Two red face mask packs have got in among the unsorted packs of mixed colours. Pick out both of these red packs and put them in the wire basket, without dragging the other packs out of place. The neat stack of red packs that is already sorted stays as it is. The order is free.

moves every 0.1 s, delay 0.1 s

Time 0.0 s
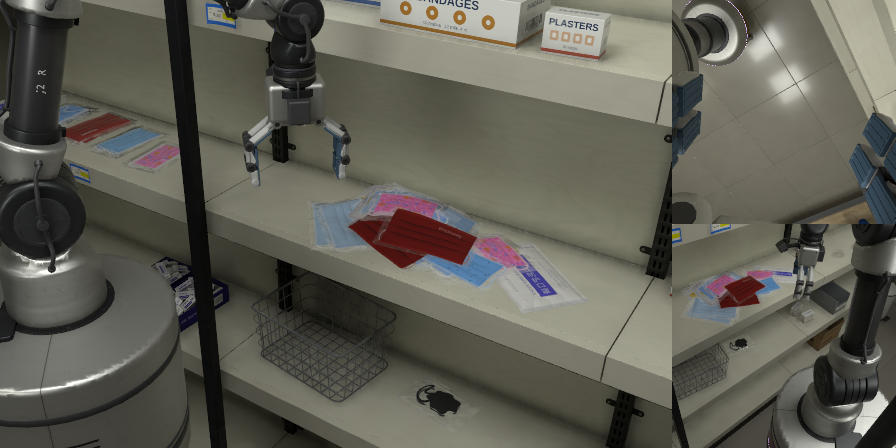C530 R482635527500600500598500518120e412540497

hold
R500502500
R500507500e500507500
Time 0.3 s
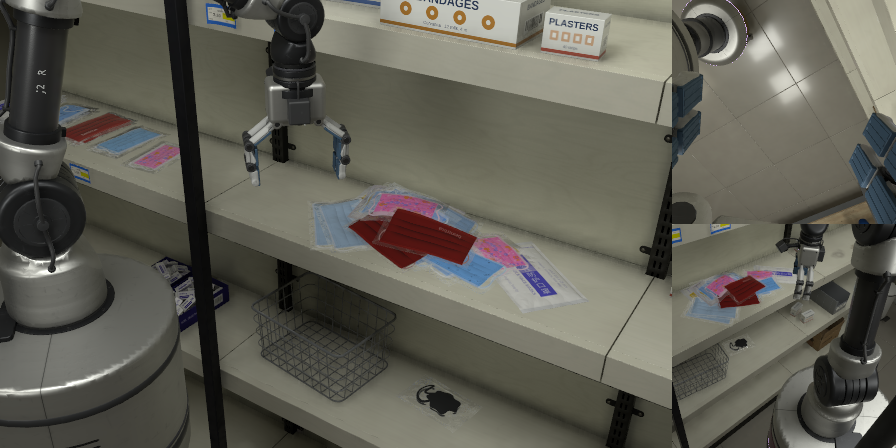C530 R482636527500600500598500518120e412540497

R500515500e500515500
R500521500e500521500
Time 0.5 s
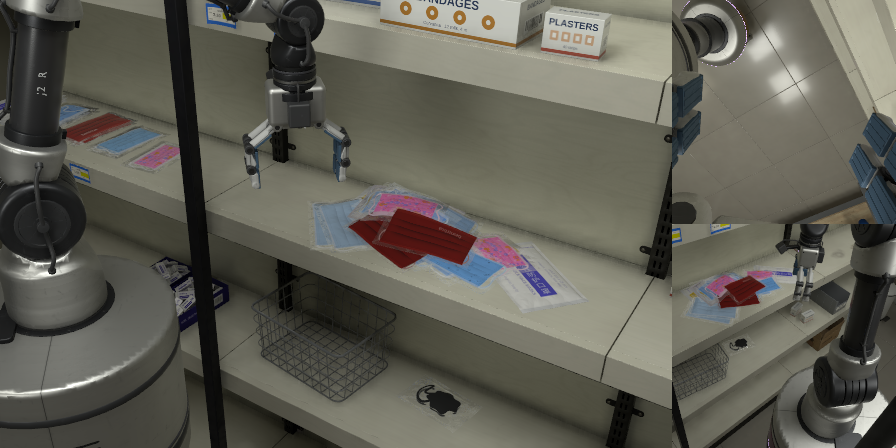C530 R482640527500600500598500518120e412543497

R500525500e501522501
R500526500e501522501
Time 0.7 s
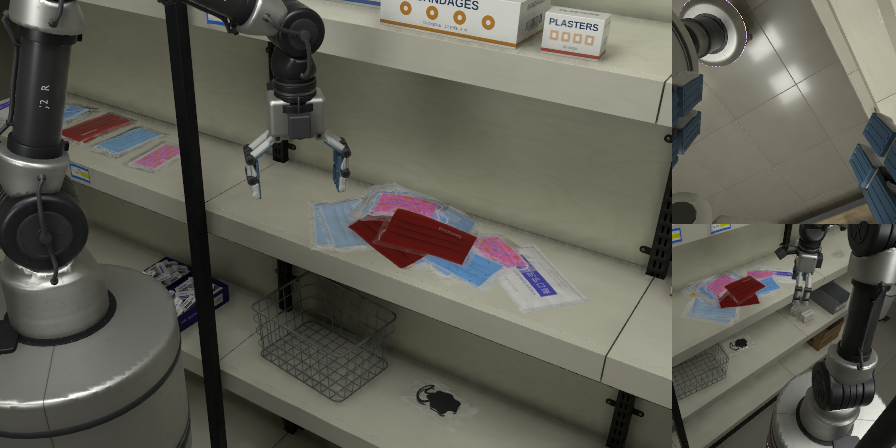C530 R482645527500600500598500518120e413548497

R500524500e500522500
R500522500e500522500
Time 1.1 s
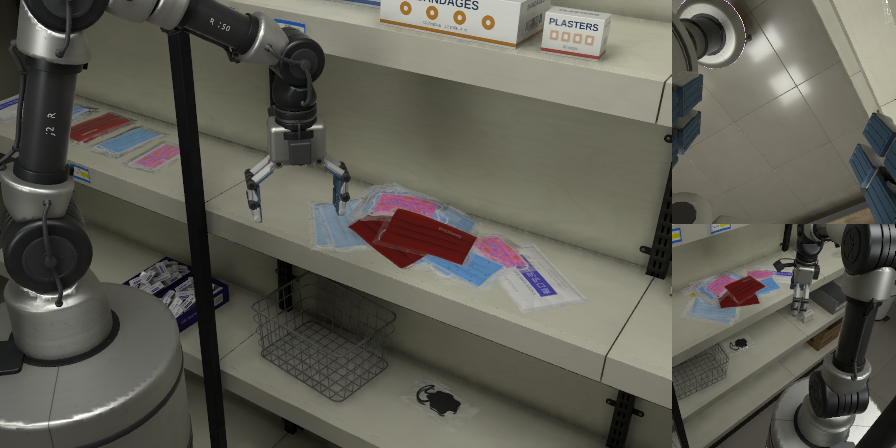C530 R482655527500600500598500518120e413557497

R500520500e500521500
R500521500e500521500
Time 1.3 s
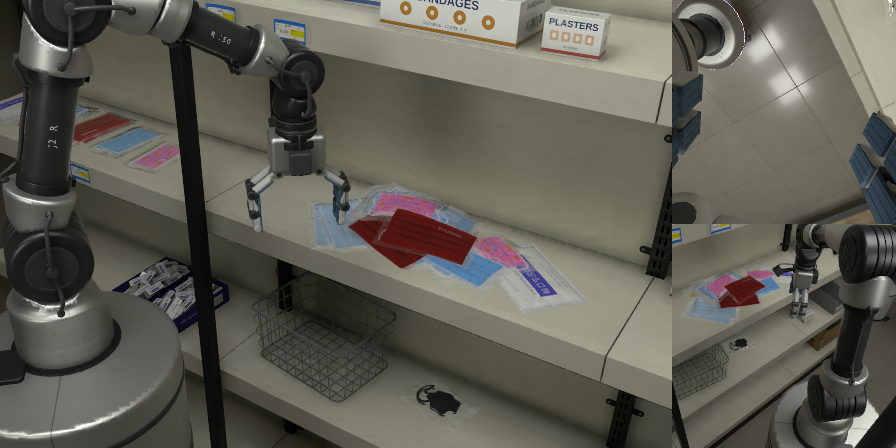C530 R482659527500600500598500518120e413561497

R500520500e500521500
R500520500e500521500
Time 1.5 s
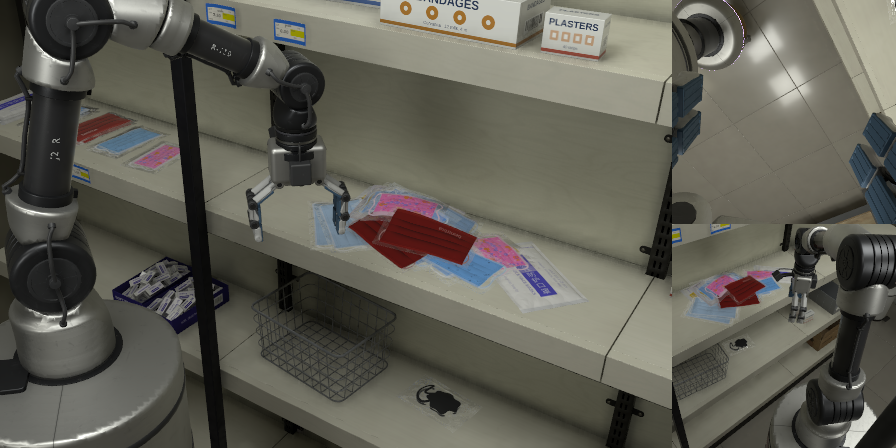C530 R482662527500600500598500518120e413566497

R500520500e499521500
R500517500e498521499
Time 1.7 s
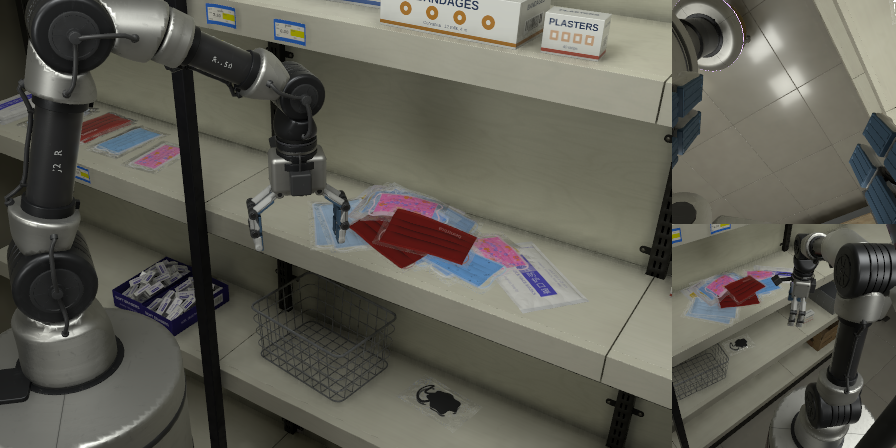C530 R482667527500600500598500518120e413570497

R500510500e498516499
R500503500
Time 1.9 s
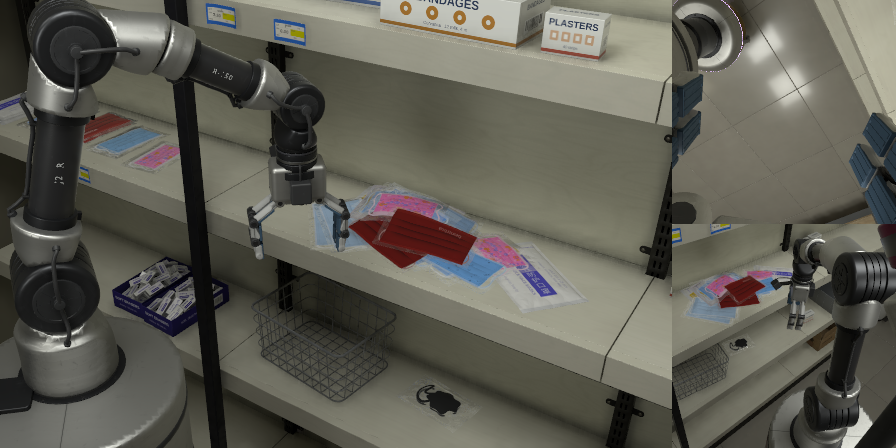C530 R482669527500600500598500518120e412574497

hold
hold
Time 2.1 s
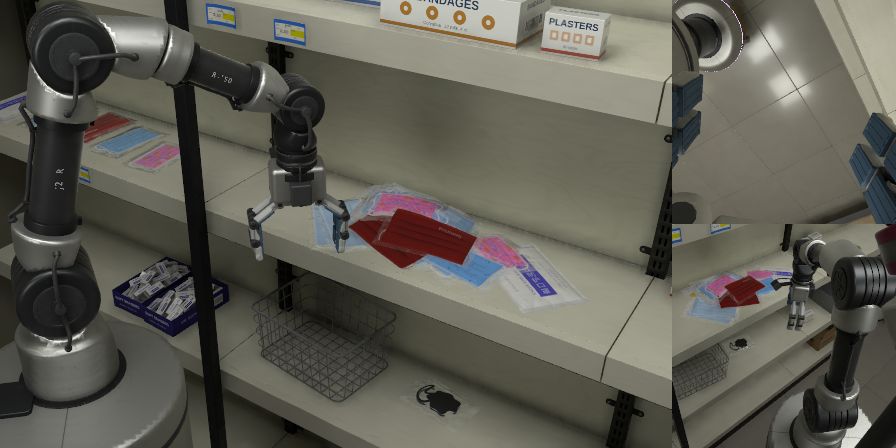C530 R482669527500600500598500518120e412574497

hold
hold
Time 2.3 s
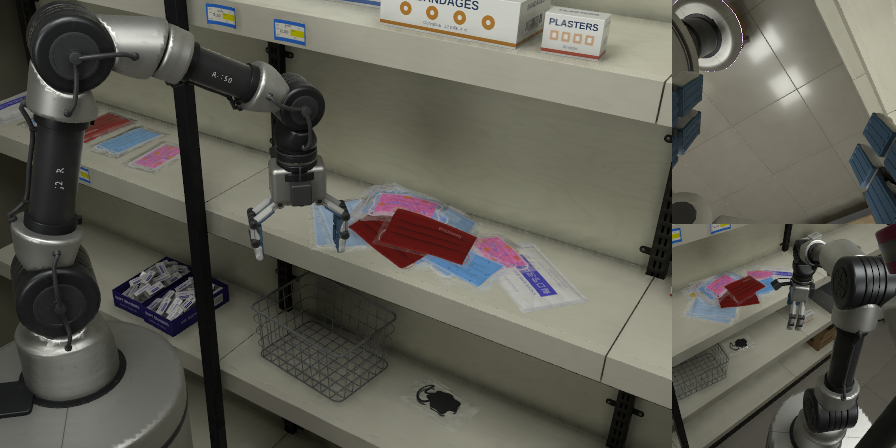C530 R482669527500600500598500518120e412574497

R506503506501504499460
R513505514503508498460
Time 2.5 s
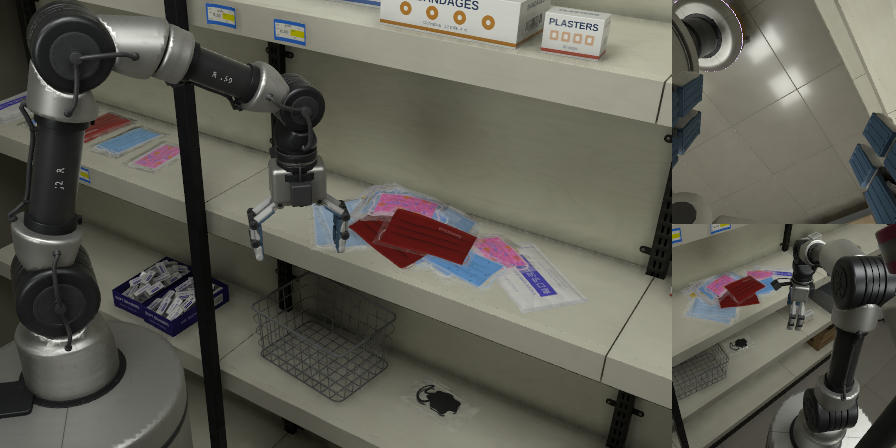C530 R483670529501600501599499514119e413574497

R522509522504513498460
R529512528505515497460
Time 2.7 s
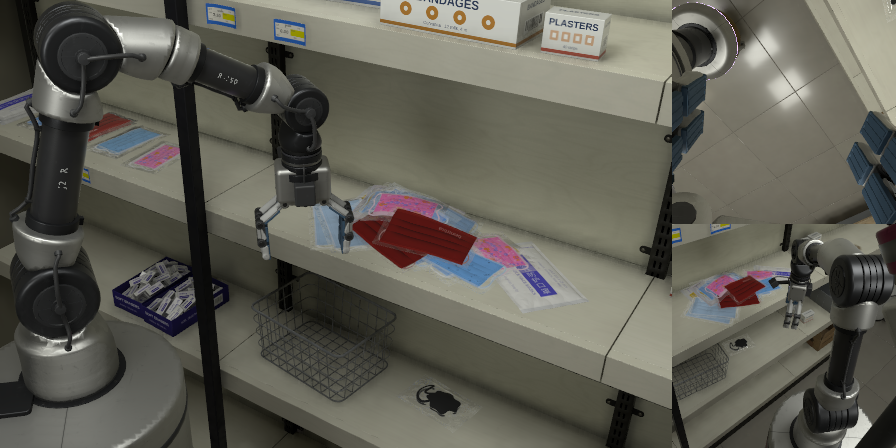C530 R487671532502600503600498508110e416575499

R534516533507516496460
R537518537508517495460
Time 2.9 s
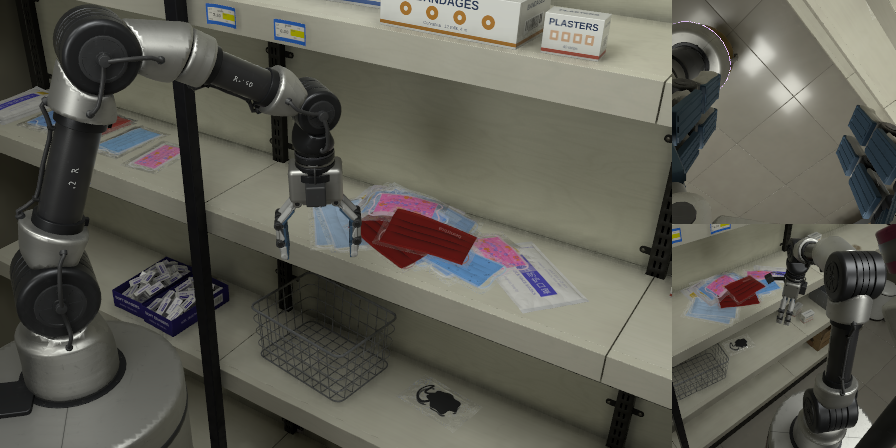C530 R494674539505600507600495496093e422577502

R538519538508516495460
R539518539509514496465
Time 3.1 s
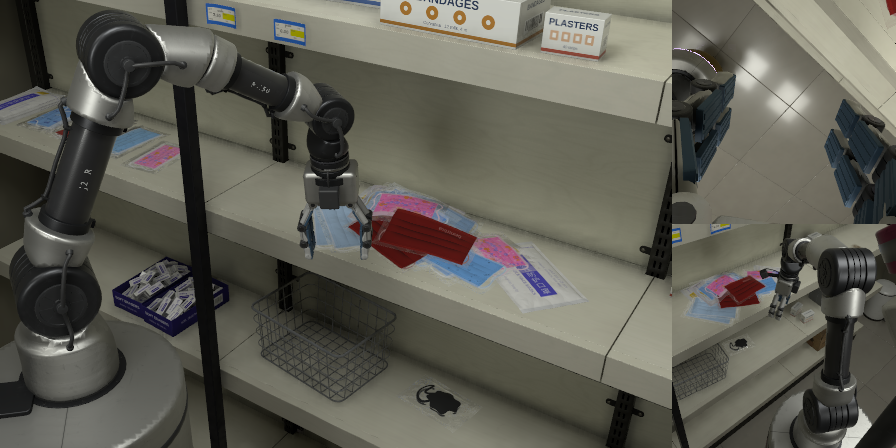C530 R501678547509599511598493483074e429580506

R540515541509513496500
R541511541509513496500
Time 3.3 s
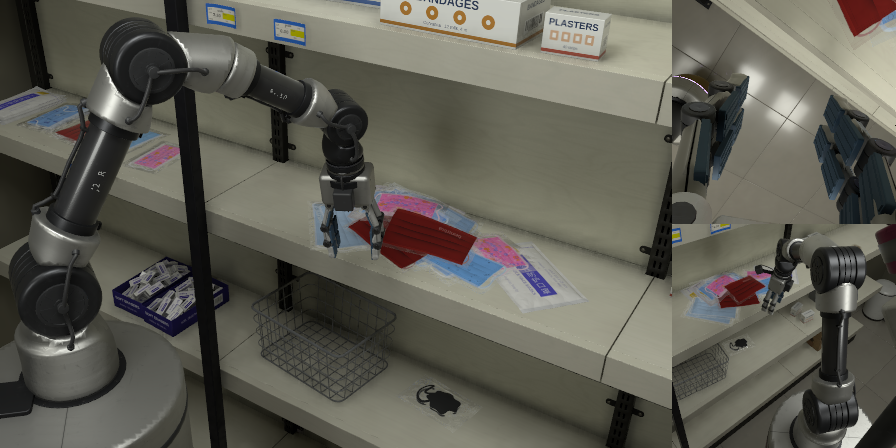C530 R510681555512598516596492474055e435585510

R541507542509512496500
R540504542508511497500
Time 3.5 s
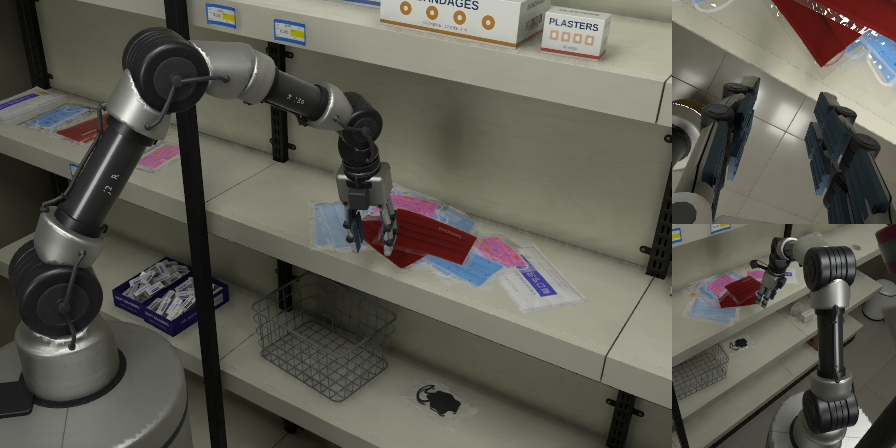C530 R518683564516596521593492465048e441589514

R540502543507510498500
R540502543506509500500
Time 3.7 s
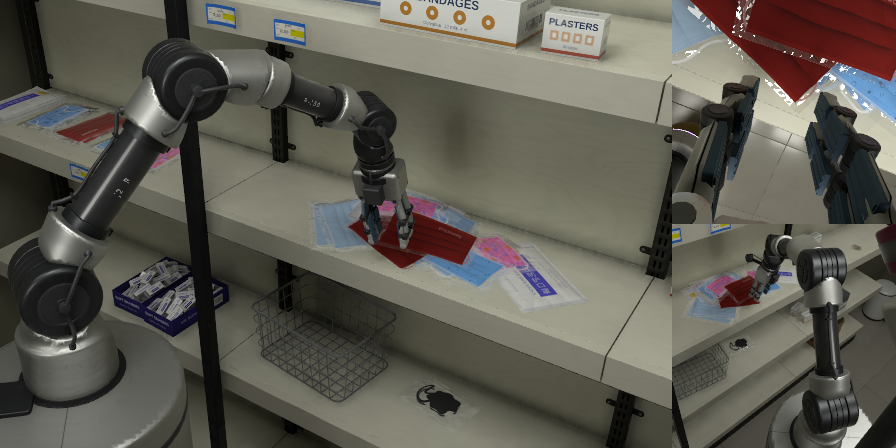C530 R526684572519595524590493458048e447595519

R537506540505507502500
R532510536502505504500
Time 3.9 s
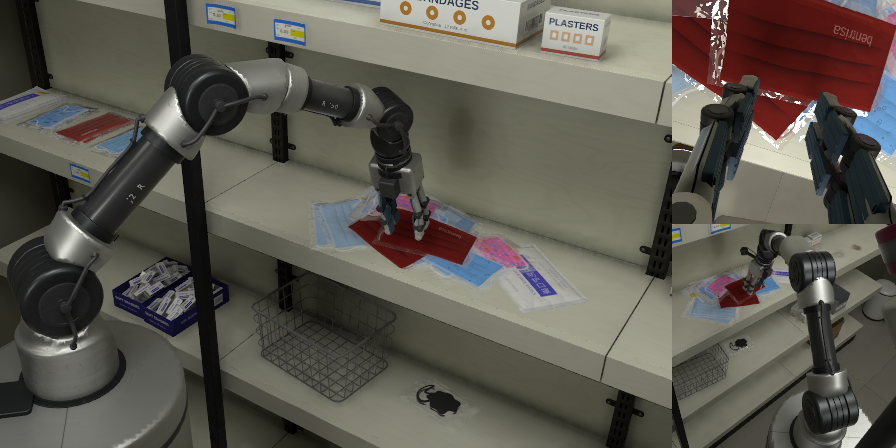C530 R536685583518595526588497452048e453604524

R524513528500502504500
R515514519499500504500
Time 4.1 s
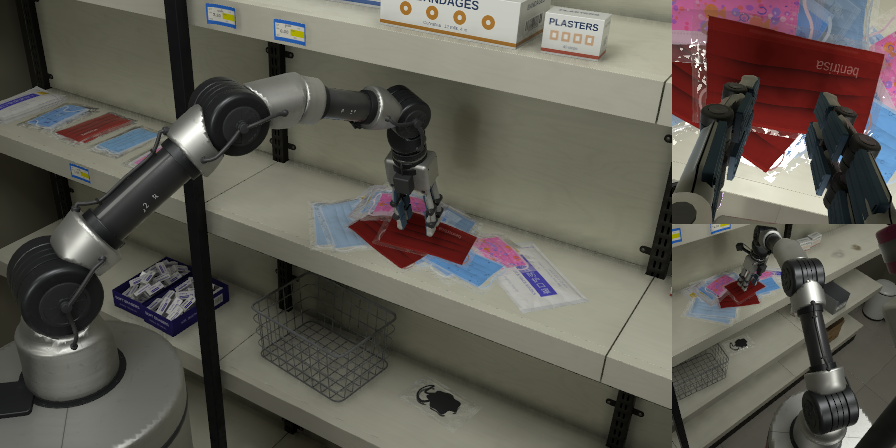C530 R540688588515596525587499451048e460615529

R507509509499500502500
hold
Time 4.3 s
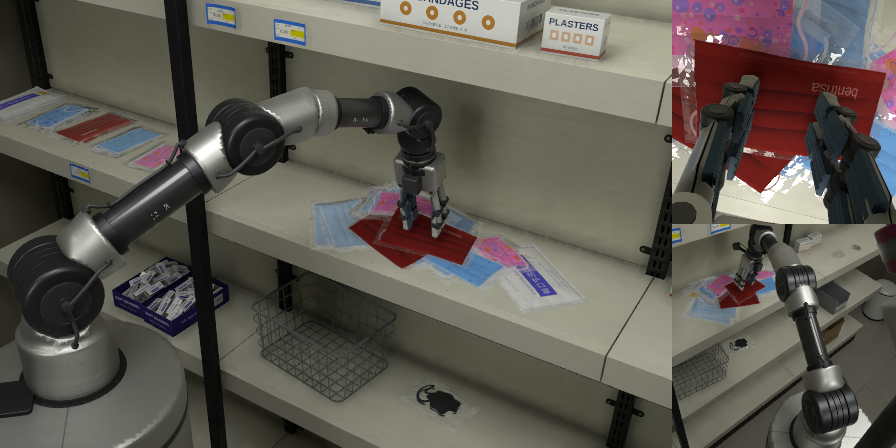C530 R541690589513596524587500451048e463622531

hold
hold
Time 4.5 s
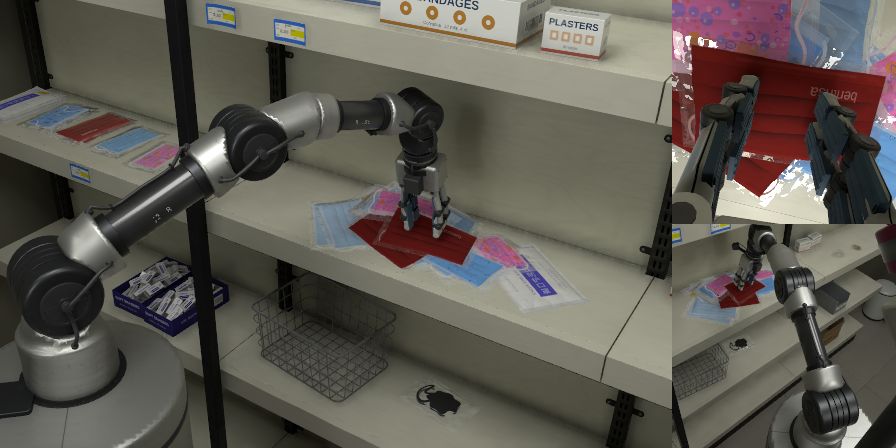C530 R541689589514596524587500451048e463622531

hold
hold
R500503500
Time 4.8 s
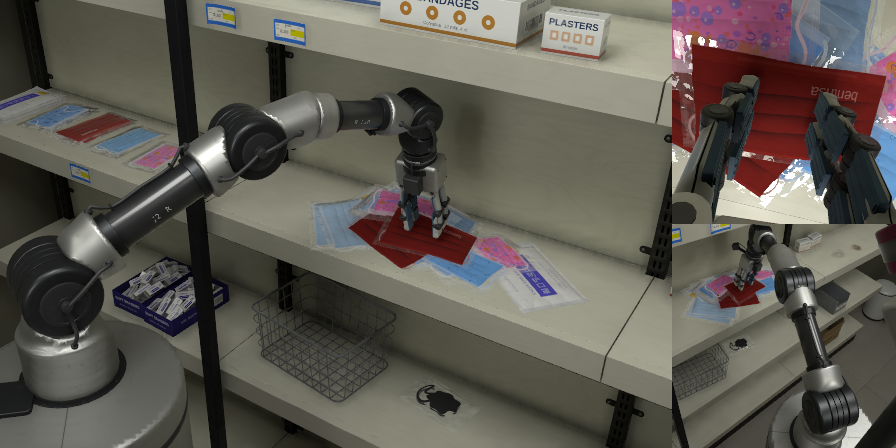C530 R541689589514596524587500451048e463622531

R499509499
R499513499
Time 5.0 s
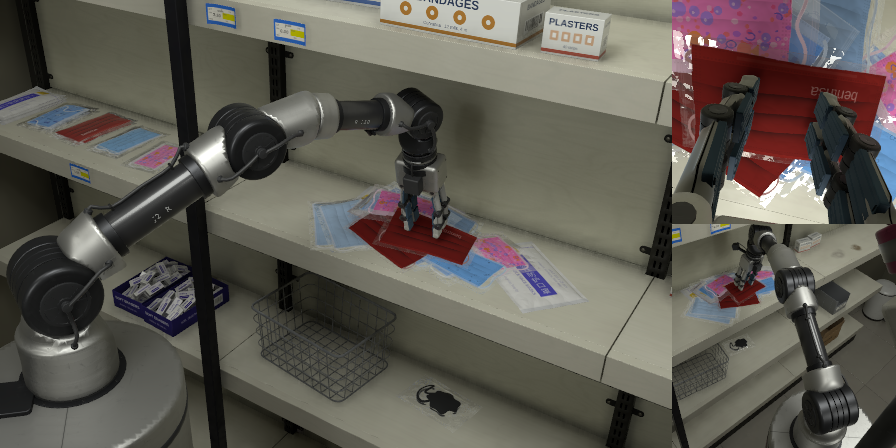C530 R541691589514596524587500451048e463622531

R500513499
R501510500
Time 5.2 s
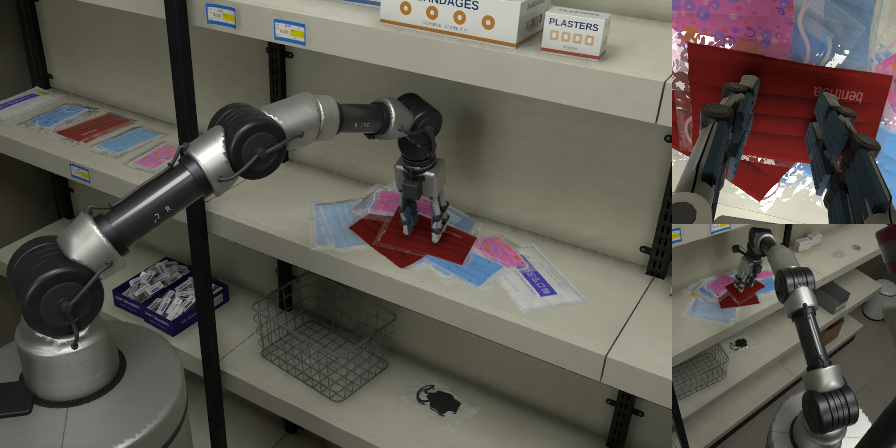C530 R541693589514596524587500451048e463622531

R500508501
R500506501
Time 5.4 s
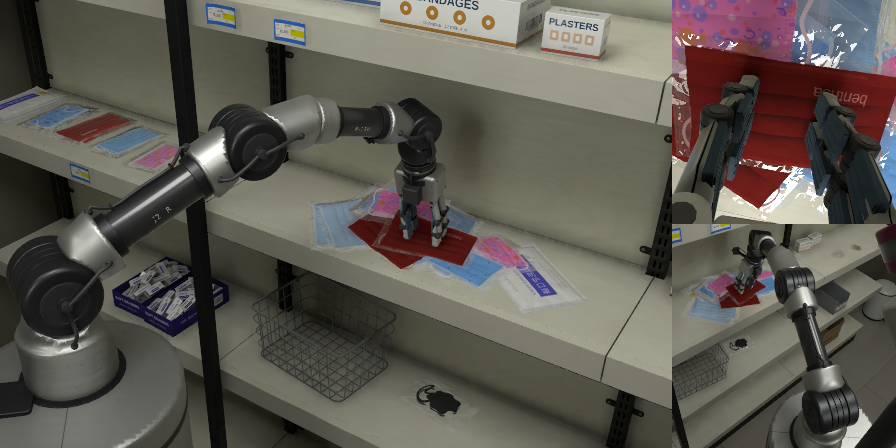C530 R541695589514596524587500451048e463623531

R501506502
R501506501
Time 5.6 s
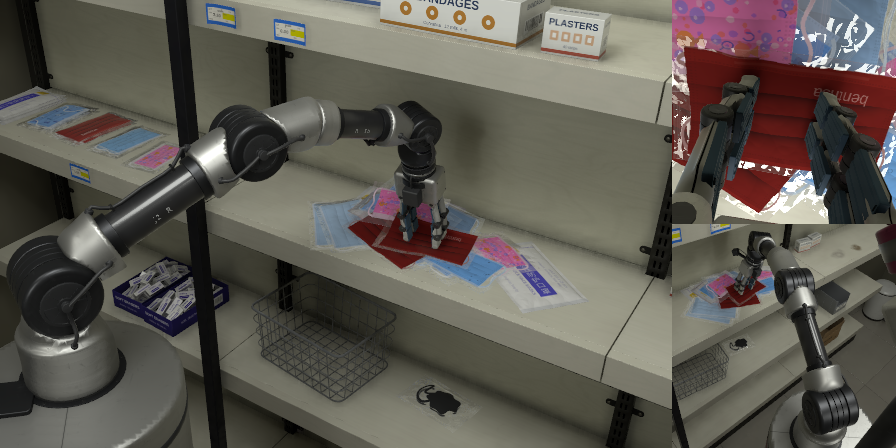C530 R541696589514596524587500451048e463623531

hold
R500504501
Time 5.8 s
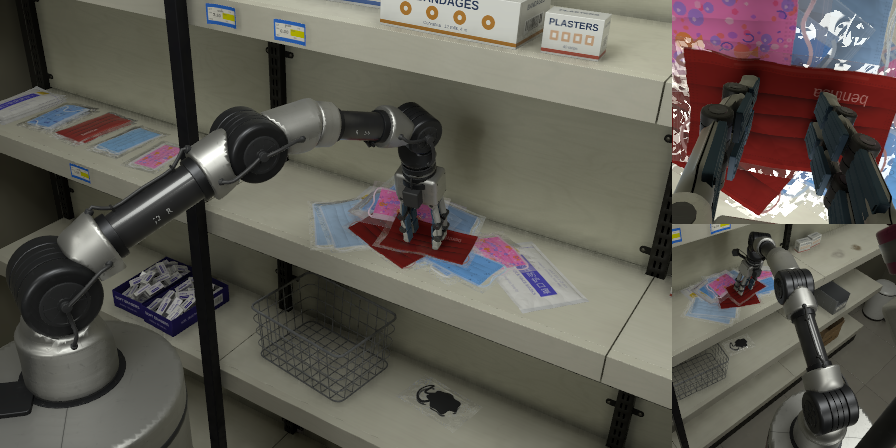C530 R541696589514596524587500451048e463623531

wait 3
R500504501500500500460
R501505501500500500490
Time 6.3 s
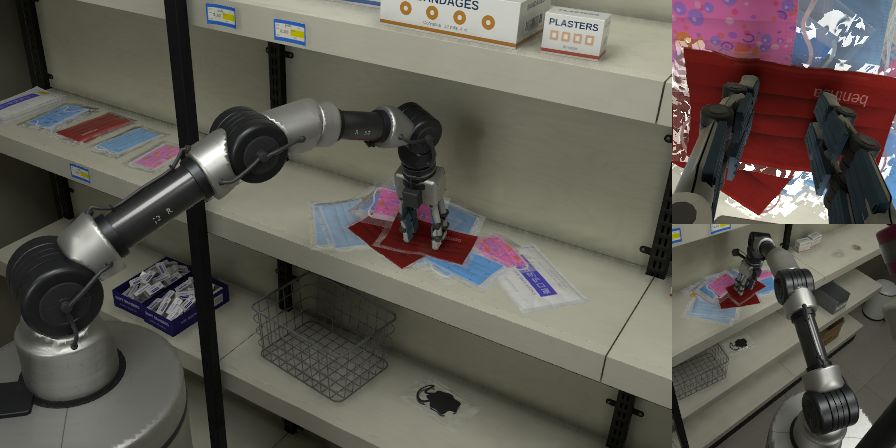C530 R541696589514596524587500451048e463623531

R501505501500500500490
R501506501500500500490
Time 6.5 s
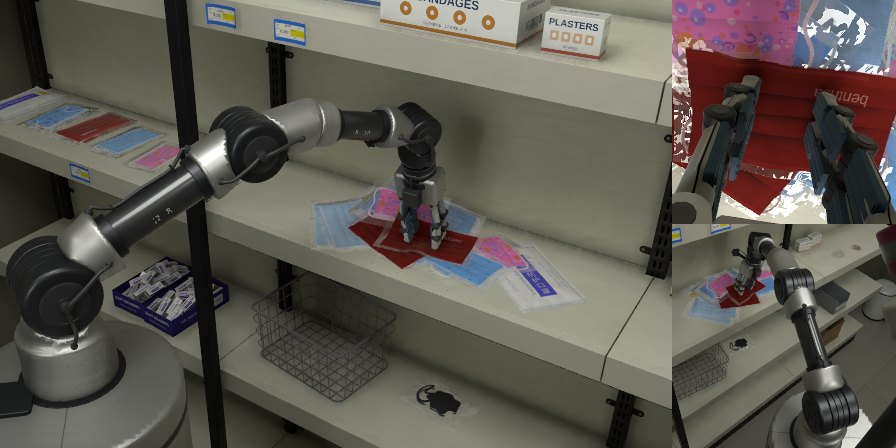C530 R541696590514596524587500451039e463624531

R501506501500500500490
R500507501500500501490
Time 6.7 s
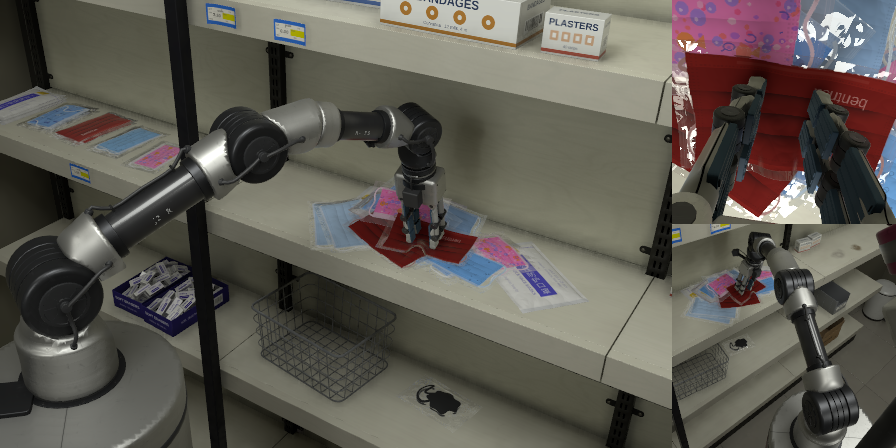C530 R541696590514596525587500451032e463624531

R500507501499500501490
R501506500499500500490
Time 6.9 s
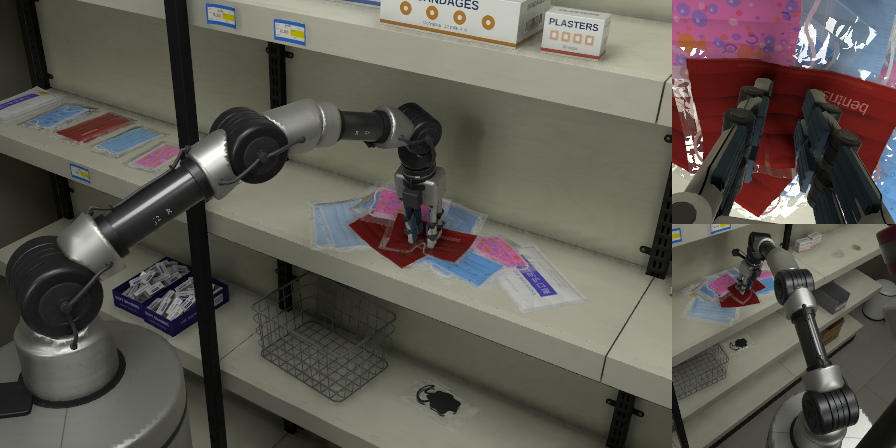C530 R541697590513596525587500451024e464624532

R501505500500500500490
R501504500500500500492
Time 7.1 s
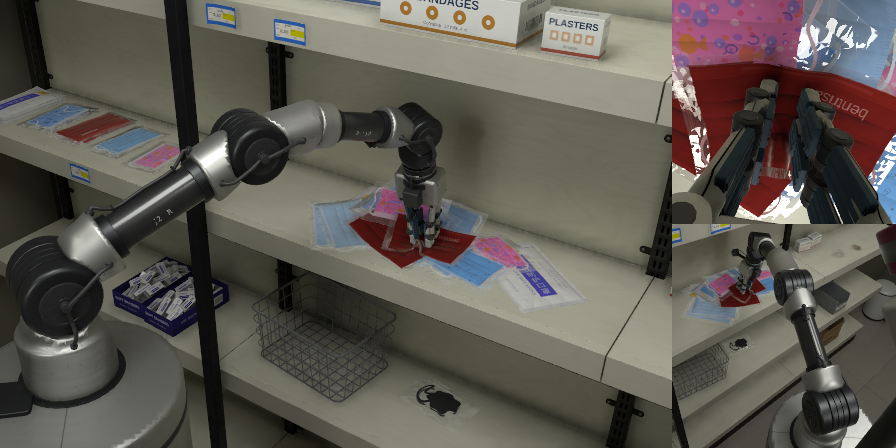C530 R541697590513596524587500451015e463624531

R501502500500500500494
R500494500501500498500
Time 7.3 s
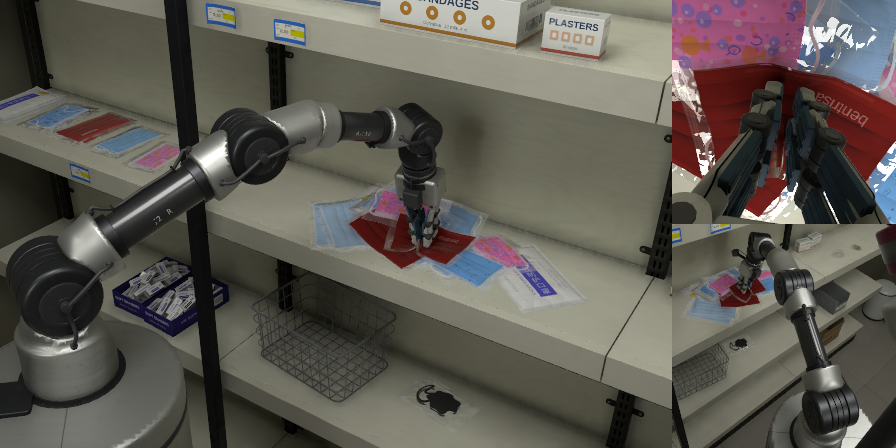C530 R541697590513596524587500451006e463624531

R498484499502500496500
R495471497505501493500
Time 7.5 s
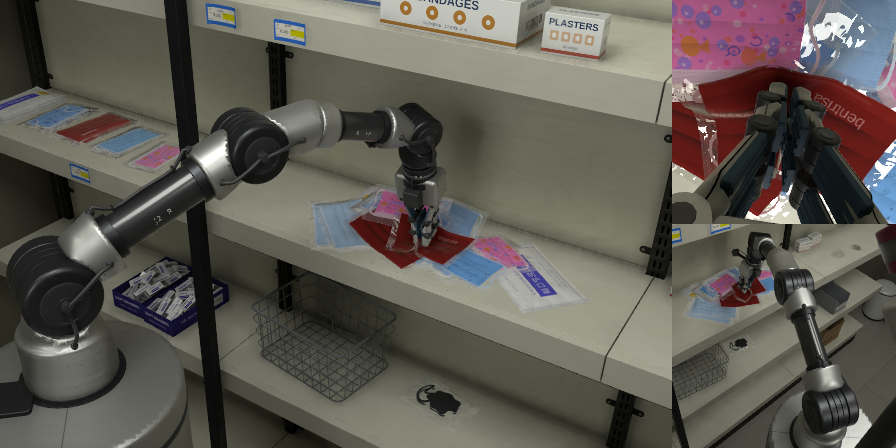C530 R541695590515596525587499451004e462620530

R490464493507501490500
R482463488508501489500
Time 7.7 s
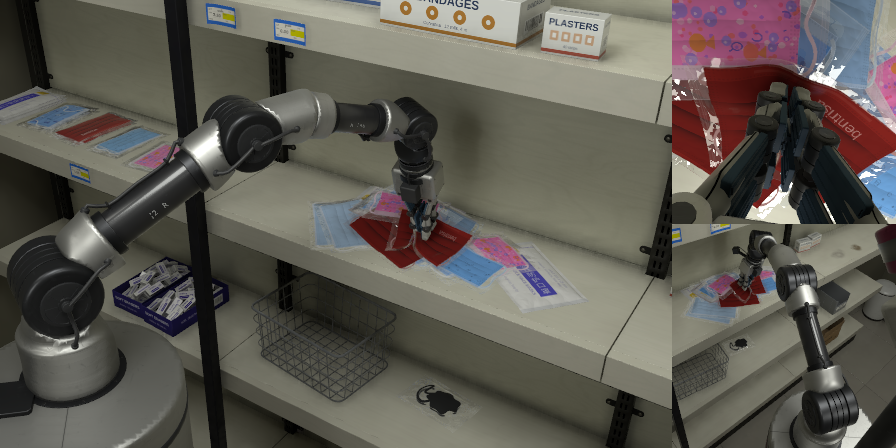C530 R539687589522593530587495450004e456610527

R476468484507501489500
R477477484505501492500
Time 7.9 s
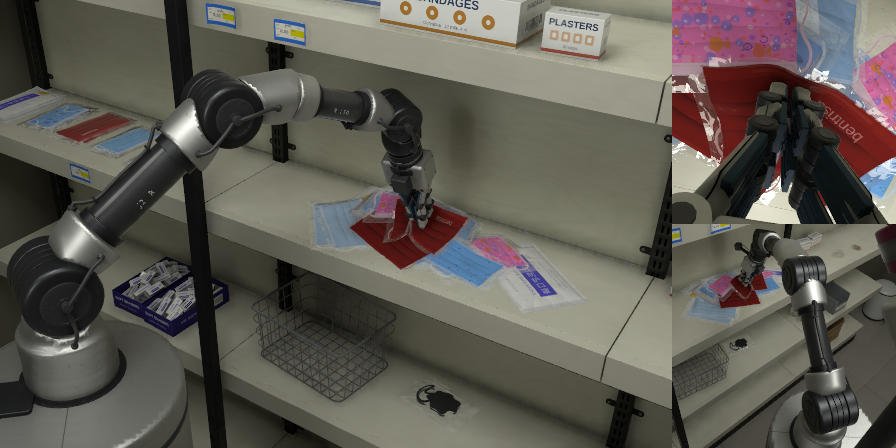C530 R535680585530589535586491449004e448598522

R480485486503500496500
R489494492
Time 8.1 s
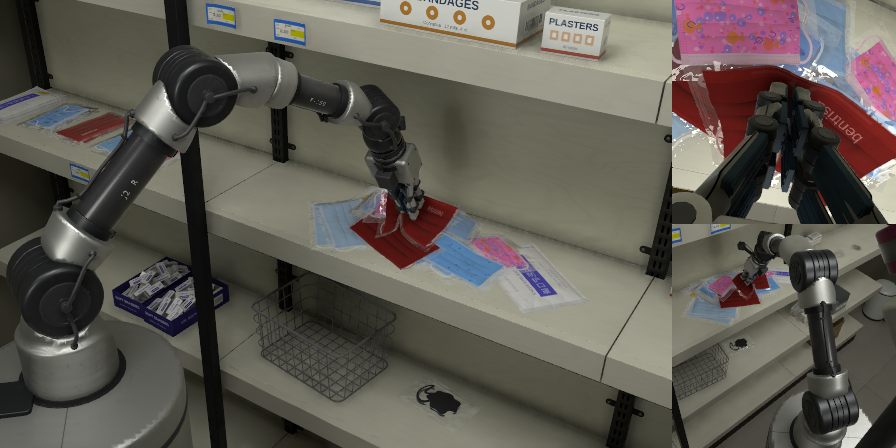C530 R531677583534587537585489449004e443592518

hold
hold
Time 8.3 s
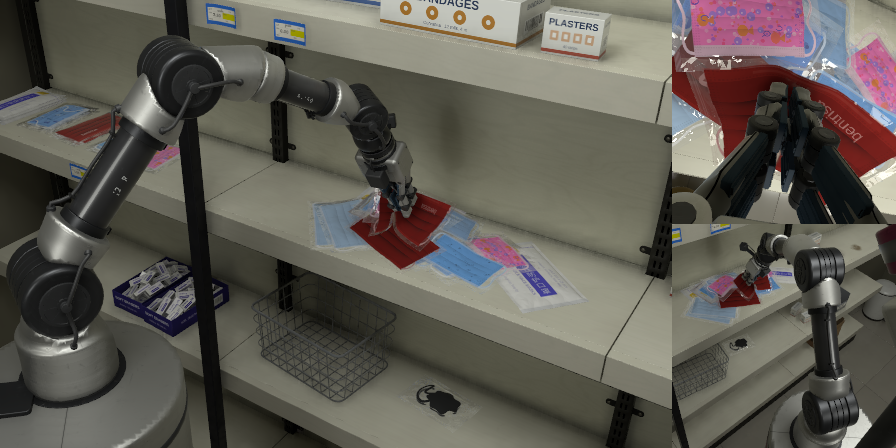C530 R529676582534586538585489449004e442591518

hold
hold
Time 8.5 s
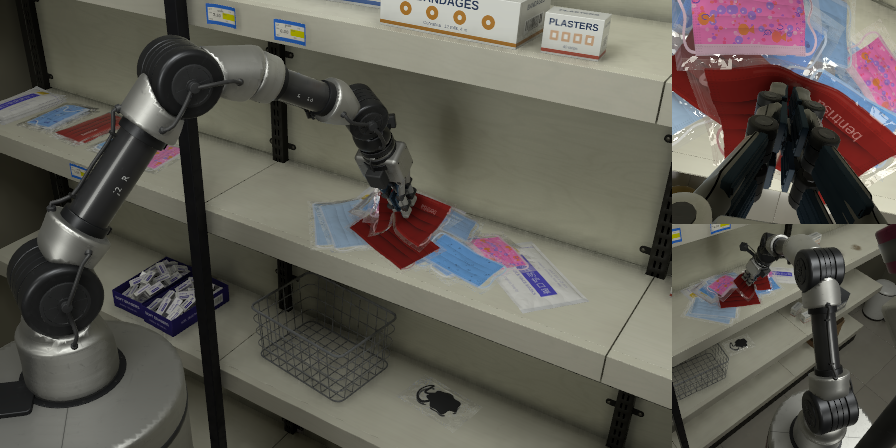C530 R529676582533586537585489449004e442591518

hold
hold
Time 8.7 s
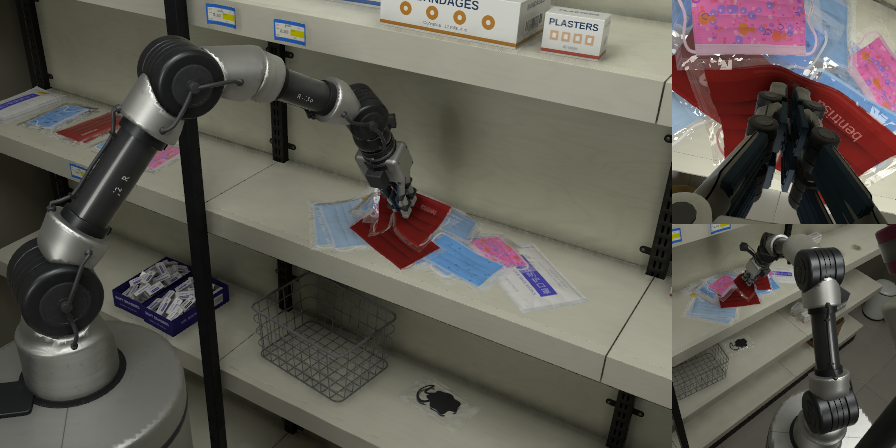C530 R529676582533587537585489449004e442591518

R492498492500503500500
R482497482500506501500
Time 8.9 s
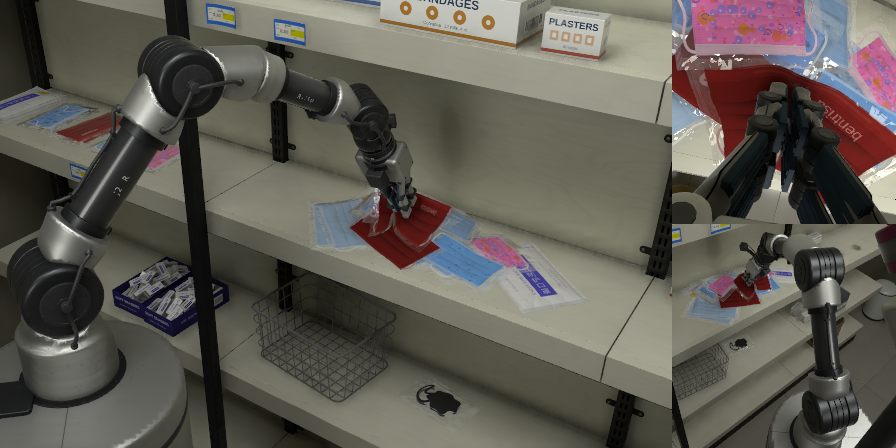C530 R527676580534587537584489447004e441590517

R470497472500509501500
R464500466500511502500
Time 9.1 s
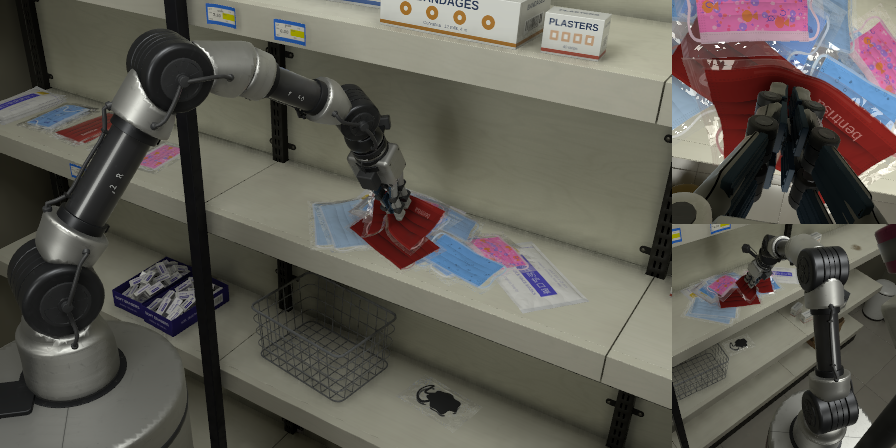C530 R523675575536587535581490443004e436586514

R461506463500513503495
R460512462500514503500
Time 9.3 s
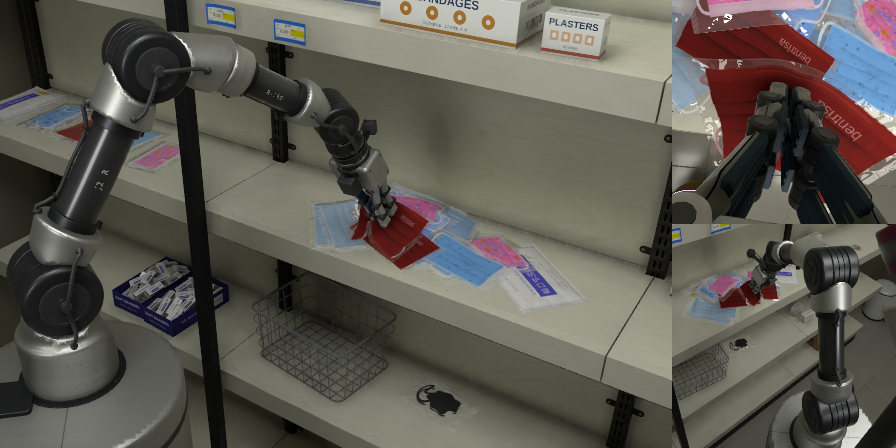C530 R515676567537587532576491435004e429581510

R460520465501513503500
R461528468501513503500
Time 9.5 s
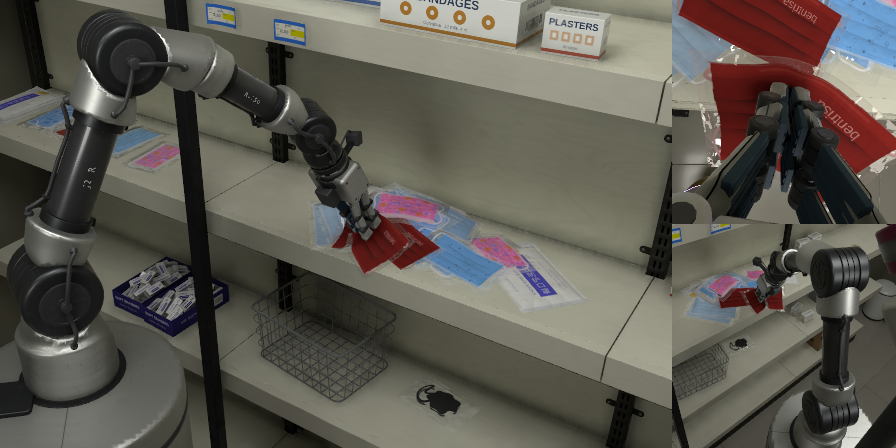C530 R504681558539588529568494427003e423578506

R465536472501512502500
R468541478502511502500
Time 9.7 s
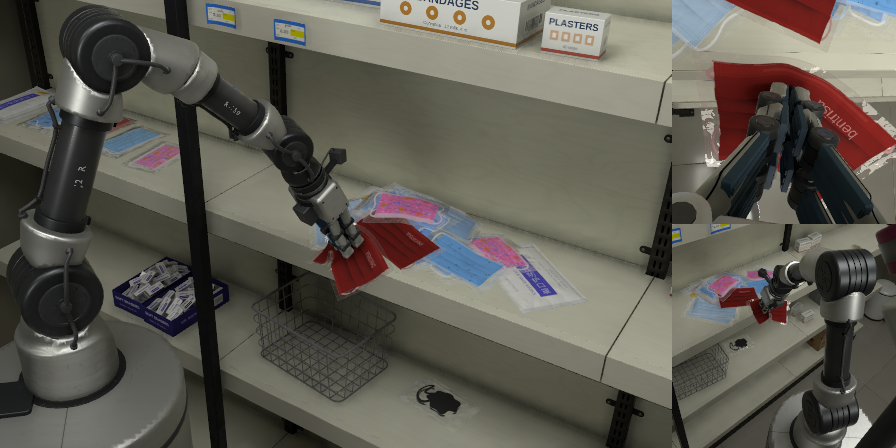C530 R499687554540588527563495422003e420577504

R472547485503509502500
R476551491503507502500
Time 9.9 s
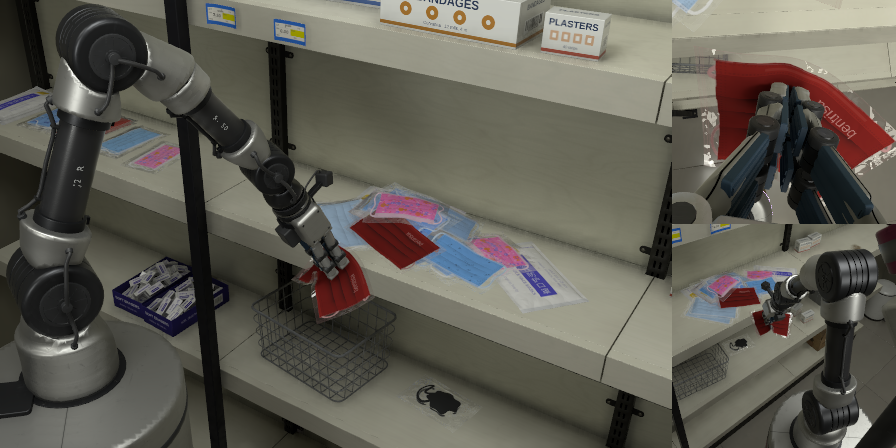C530 R493696550541587526557498418003e421578506

R480553498504505501500
R482554504505504500500
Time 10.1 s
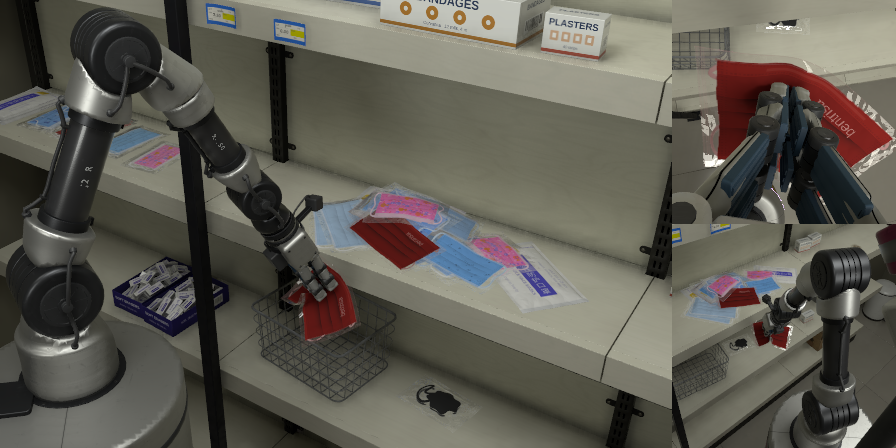C530 R488707550542587527554500416003e427581510

R485554510506502499500
R487553516506501498500
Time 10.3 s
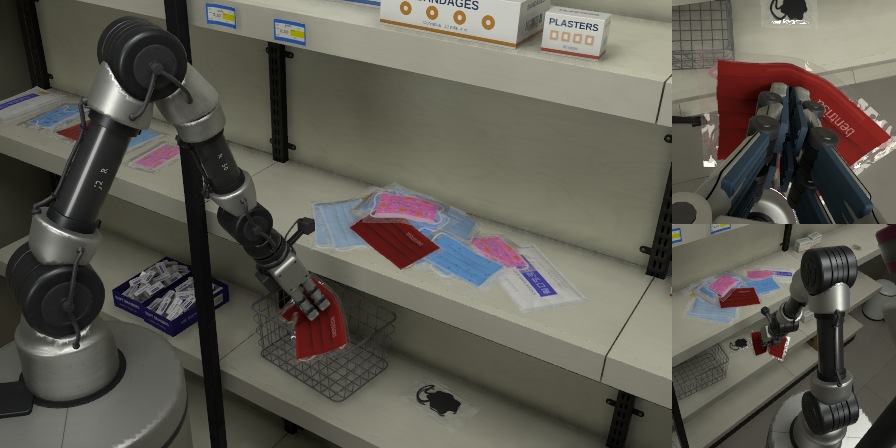C530 R485721552543585530552504415003e435587517

R490550523507499496500
R491547530509497494500
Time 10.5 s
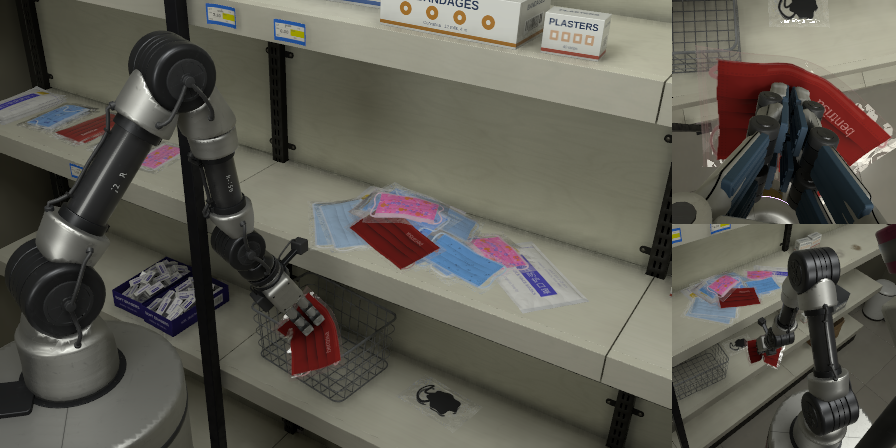C530 R483729556545583533553506415003e442595525

R493539539511495492500
R494532547513494490500
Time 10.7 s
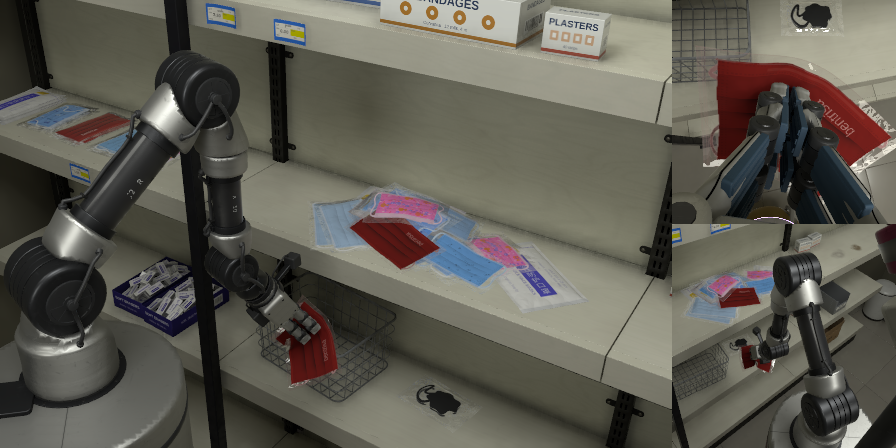C530 R481740566549576543557510418003e448606535

R497523553514493489500
R499517556515492489500
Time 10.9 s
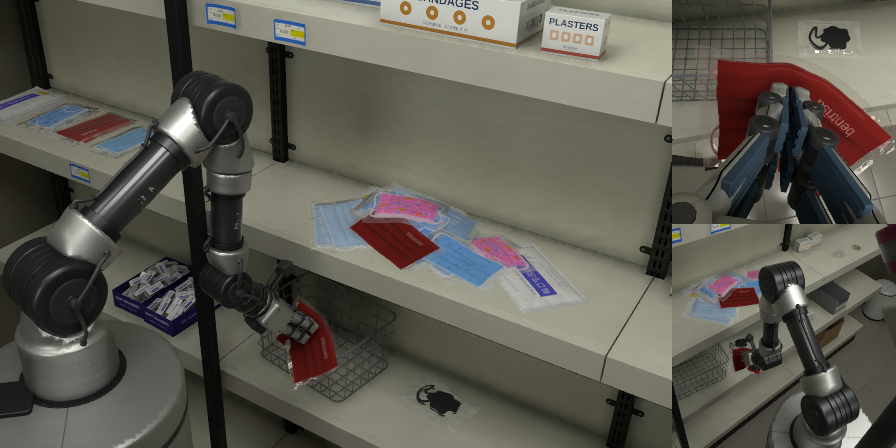C530 R480743574552569550560512421003e449617543

R501513557515492490500
R503511558514493491500
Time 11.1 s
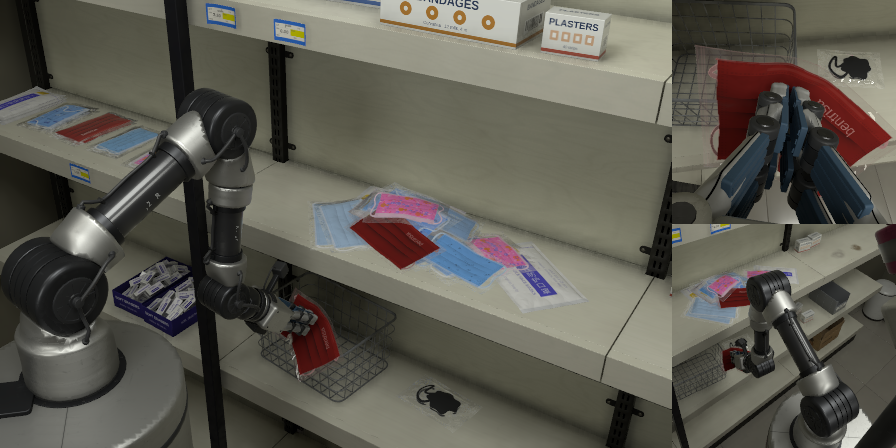C530 R480746585553560560565516426003e449626550

R505512558511494492500
R507514557509494494500
